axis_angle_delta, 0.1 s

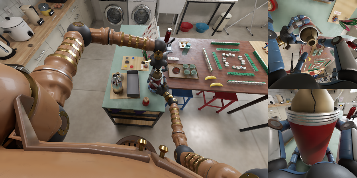R 752 -3 89, 74 66 -15, 39 -60 -70, 145, tips 0 -85 179, 78 4 179, 5 81 179, -81 -4 179. L 738 -1 296, 32 -12 -94, 35 94 0, 60, tips 0 40 179, 146 0 158, 0 -39 179, -146 0 158. Base. Head 16 59. Camera 102 20 979, 49 14 -86, 28 -96 0

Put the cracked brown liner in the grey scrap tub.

right position: 0.0 0.0 0.0; rotation: 0.56 -0.82 -0.10 0.5; gripper: 13.0; thumb: 0.2 1.6 0.1; index: -2.6 -1.9 -0.3; middle: -2.0 -2.7 -0.3; ring: 2.6 1.9 -0.3
left position: 0.7 -0.1 -2.5; gripper: 5.7; thumb: 0.0 -0.2 0.0; index: 0.0 0.0 0.0; middle: 0.0 0.1 0.0; ring: -0.1 0.0 0.0
base: 0.0 0.0 0.0
